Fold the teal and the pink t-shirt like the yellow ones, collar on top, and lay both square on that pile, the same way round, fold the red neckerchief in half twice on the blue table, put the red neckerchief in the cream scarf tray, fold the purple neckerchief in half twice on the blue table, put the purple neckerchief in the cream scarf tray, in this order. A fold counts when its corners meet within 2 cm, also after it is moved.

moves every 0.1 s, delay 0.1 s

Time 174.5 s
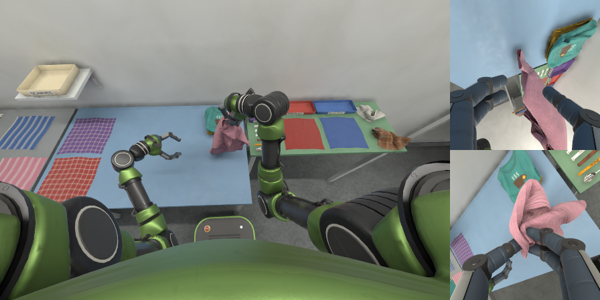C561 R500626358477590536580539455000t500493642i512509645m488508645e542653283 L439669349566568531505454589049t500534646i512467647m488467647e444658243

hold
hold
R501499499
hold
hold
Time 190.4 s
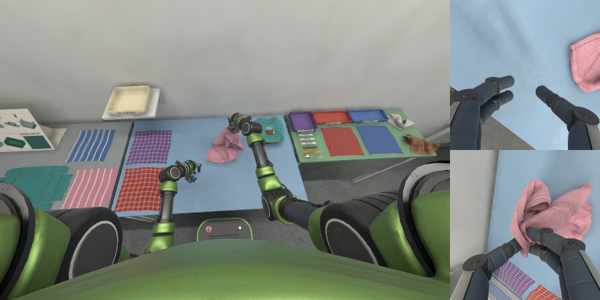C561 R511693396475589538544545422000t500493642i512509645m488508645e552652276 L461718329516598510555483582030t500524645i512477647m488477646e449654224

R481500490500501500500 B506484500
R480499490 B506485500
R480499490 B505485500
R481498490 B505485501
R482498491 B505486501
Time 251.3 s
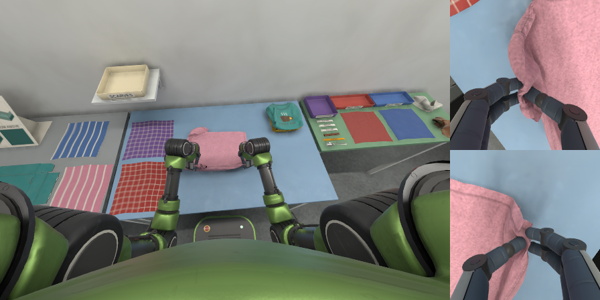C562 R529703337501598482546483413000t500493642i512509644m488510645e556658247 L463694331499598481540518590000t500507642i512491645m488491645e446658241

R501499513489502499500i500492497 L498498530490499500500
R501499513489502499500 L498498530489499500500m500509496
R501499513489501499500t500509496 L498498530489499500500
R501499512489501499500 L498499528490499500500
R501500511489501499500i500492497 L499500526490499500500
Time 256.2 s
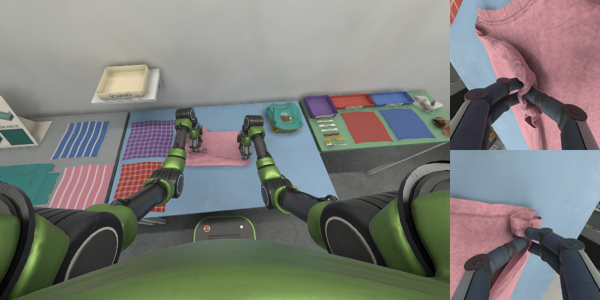C562 R530709350502582443543448426000t500494642i512508645m488509645e550650282 L462706360500583445538551577000t500507642i512491645m488491645e449644291

R500501505 L500502501
R500500505501500500500t500506498i500494498m500493498 L500501502501500500500t500495498i500507498m500506498
R500499504503500500500t500497501i500501500m500499500 L500499503502500500500t500503501i500499500m500499500
R500498504505500500500t500492503i500505501m500504501 L500498503504500500500t500508503i500495501m500495501
R500498504506500500500t500489503i500507501m500506501 L500497504505500500500t500511503i500492501m500492501
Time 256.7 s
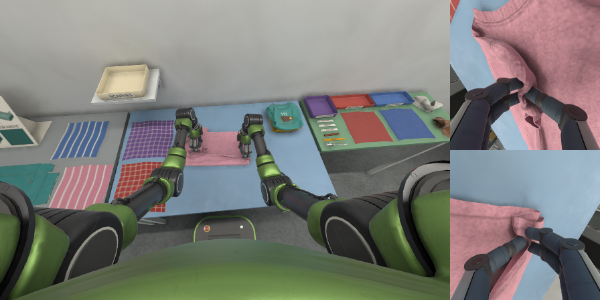C562 R530709352502583444543449426000t500492643i512509645m488509646e550649285 L462707361500584445538550578000t500508643i512491645m488491645e449643292

R500498504506500500500t500490502i500507501m500507501 L500498504506500500500t500510503
R500498505506500500500t500494501 L500498505506500500500i500494501m500494501
R500498505506500500500t500497500i500503500m500503500 L500498505506500500500i500497500
R500497505507500500500t500497500i500504500m500504500 L500498505506500500500t500503500i500497500m500496500
R500497505507500500500i500503500m500503500 L499498505506500500500
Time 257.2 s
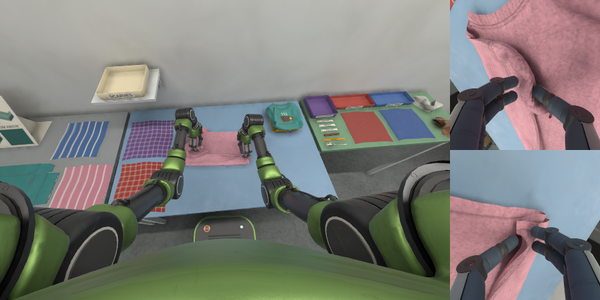C562 R530709354502587451543455422018t500482646i512516646m488516647e550650283 L462707363500588452538544581019t500519646i512482647m488482646e449644290

R500497505507500500500t500497500i500504500m500504500 L499498505506500500500t500503500i500496500m500497500
R500498505506500500500 L499497505506500501500i500497500
R500498504506500500500t500497500i500503500m500503500 L500498504506500501500t500503500i500496500m500497500
R500498504506500500500 L500498504506500500500
R499497504506500500500 L500498504505500500500
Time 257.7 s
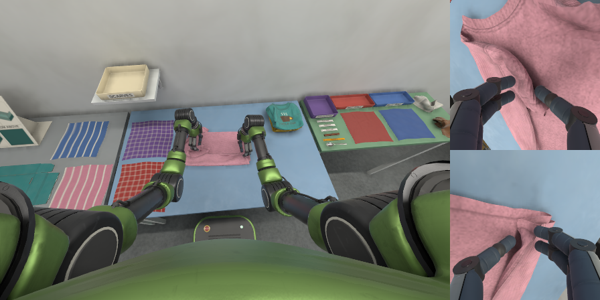C562 R530708357502591458543462418026t500478646i512521646m488521647e551651280 L461706366500591459538538584027t500523646i512478647m488479646e449646288

R499493504506500500500 L500494504506500500500
R499489505506500500500t500501500 L500489505506499500500t500501500m500499500
R500486506507500501500 L500485506507499501500
R500484508508500501500 L500483508508499501500
R500483510509500501500 L499482510509499501500m500499500
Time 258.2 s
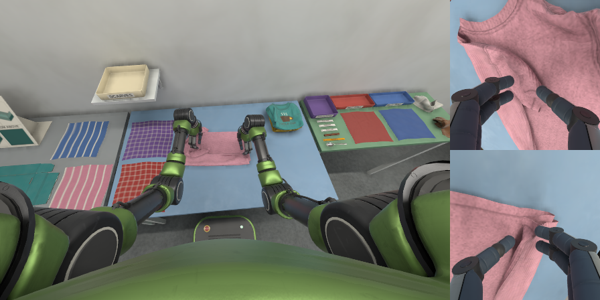C562 R530705359502594466543469415027t500478646i512522647m488522647e551652278 L461703368500594466537531587031t500524646i512477647m488477646e449647285

R500483513509500500500i500499500m500499500 L499482512509499500500t500501500i500499500
R500484515510500500500 L499484515510499500500
R499486518510500500500 L498487517510499501500m500499500
R500488521511500500500 L498490520511499501500i500499500
R500490524511501500500 L497491523511499501500t500501500m500499500
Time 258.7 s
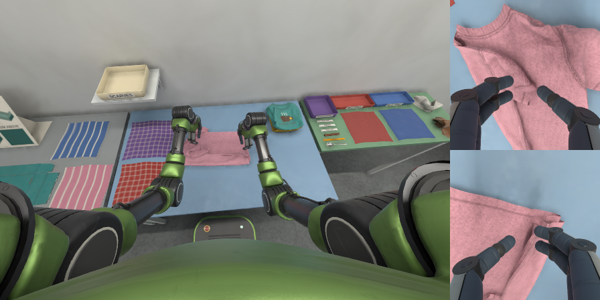C562 R530699365501598478543480412026t500478646i512521646m488521647e551652277 L461698374500598478536520591032t500525646i512476647m488476646e449648284

R501491527511501500500 L497491526511499500500
R501492529511501500500 L496492528511499500500i500499500m500499500
R501493531511501501500 L495493529510499500500
R501494532510501501500 L494495529510499501500
R501495532510502501500 L494496529509499501500
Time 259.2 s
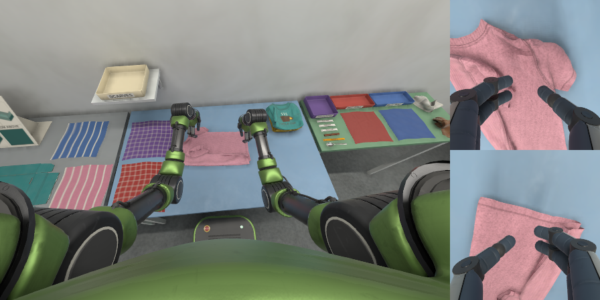C562 R530696377501600492542493410026t500478646i512521646m488521647e551651280 L460695385500600492534507594034t500526646i512475647m488475646e449646286

R501496531509501500500 L495496528509499501500
R501498528508501500500 L495498527508499500500
R501498526507501500500 L496498524507499500500
R500499518505501500500 L497498517505499500500
R500498510
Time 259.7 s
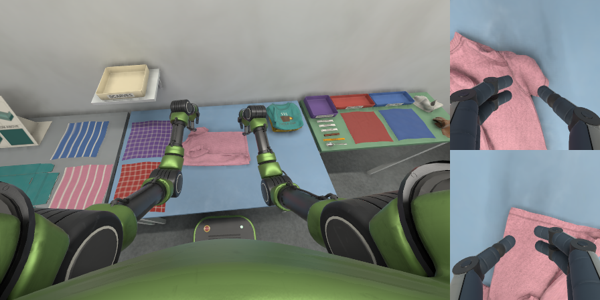C562 R530695389501600503541503409026t500478646i512521646m488521647e550649285 L458694396499600503533498594034t500526646i512475647m488475646e448644291

hold
L500499500501500500500
hold
hold
R500504500499500500500t500501500 L498504500t500499500
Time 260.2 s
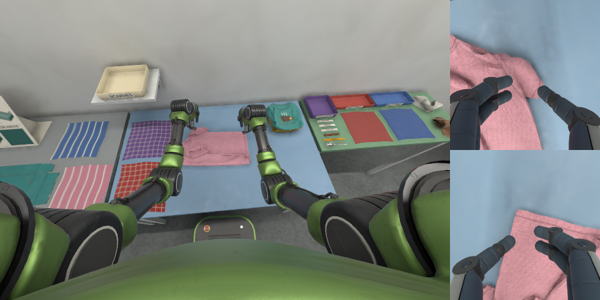C562 R530695391501600505540504409026t500478646i512521646m488521647e550648286 L457694398499600505533496594034t500526646i512475647m488475646e448643292

R500508501498501500500i500499500m500499500 L496508501499500500500t500495498i500503499m500503499
R501512503498502500500 L494513502498499500500t500498500i500502500m500502500
R501514503497503500500 L493516504497499500500t500495498i500504499m500503499
R501517504497503500500 L492519504496499500500t500501501i500500501m500500501
R500518504496503500500 L492521503496499500500
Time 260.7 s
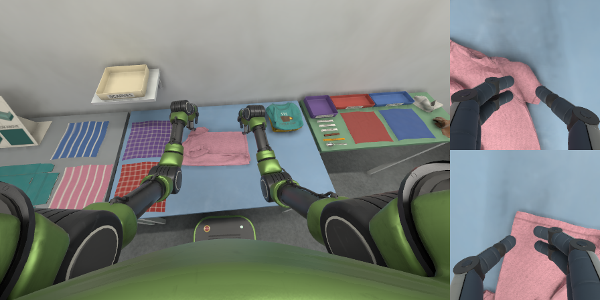C562 R531699391501600502539502408024t500479646i512520646m488520647e550648288 L456698399499600503532498595028t500522645i512477646m488477646e448642293

R500520503497503500500 L494521503496499500500
R500520501497502500500 L496522501497499500500t500501500
R500519500 L498521500
R500518499499501500500 L499519499
R500517499 L500517499
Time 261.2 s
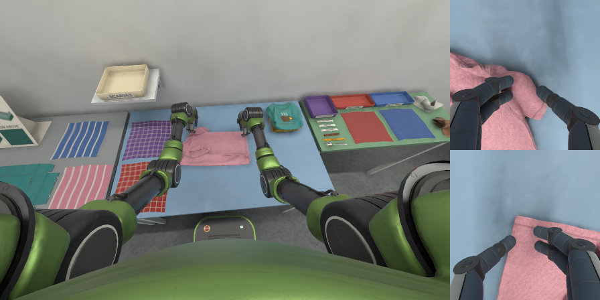C562 R531707392501600498536498407024t500479646i512520646m488520647e549646291 L454707400499600498531502595031t500524646i512476647m488476647e447639298

R500516499 L500515499
R500513499 L500513499
R500511499 L500510499
L500506499i500500499
hold
